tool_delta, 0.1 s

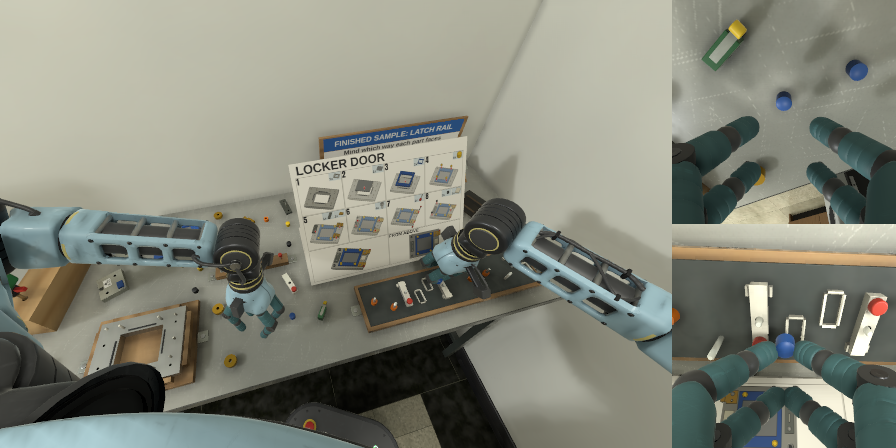R 231 536 300, -7 98 20, -96 -1 -30, 9, tips 18 -11 131, 19 14 131, -19 6 130, -19 -6 130. L -166 560 192, -5 98 -20, 96 0 -26, 33, tips 19 25 131, 19 -25 131, -19 -25 131, -19 25 131. Base. Camera 612, 0 77 63, 100 0 0

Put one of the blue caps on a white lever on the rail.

R502479519502500504491t500505498i500492497m500494497r500506497 L500500500500500500499t500500500i500500500m500499500r500501500 B500500500
